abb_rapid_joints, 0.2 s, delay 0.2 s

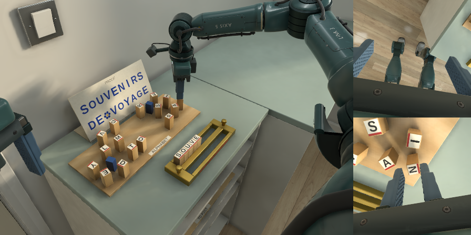R joints 111 68 -124 84 -80 77 165, 465 -465 77, -1 1 -100, 45 -89 -1, 25. L joints 118 25 -97 85 115 -97 60, 471 94 283, 0 0 -100, 0 -100 0, 110. Torso joints 357. Base. Camera 226 162 558, 27 -70 -66, -92 -39 3
T_ROB_R: MoveAbsJ [111.0,68.2,-123.6,83.9,-80.2,77.4,165.3], vmax, fine, tool0;
T_ROB_R: g_MoveTo 25.1;
T_ROB_L: MoveAbsJ [117.8,25.0,-96.8,84.9,114.6,-97.3,60.0], vmax, fine, tool0;
T_ROB_L: g_MoveTo 110.0;
Set_torso [357.4];
Set_base [0.0,0.0,0.0];

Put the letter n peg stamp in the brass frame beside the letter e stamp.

T_ROB_R: MoveAbsJ [109.7,67.9,-123.7,83.3,-80.2,76.0,165.5], vmax, fine, tool0;
